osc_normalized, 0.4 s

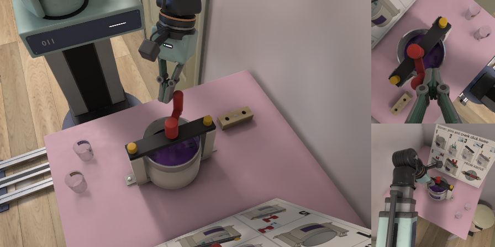R 546 136 1025, 28 -28 -92, -74 -68 -1, 0. Camera 892 12 1479, -49 24 -84, 41 91 3

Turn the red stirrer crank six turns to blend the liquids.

[0.395, 0.162, 0.000, 0.000, 0.000, 0.000, 1.00]
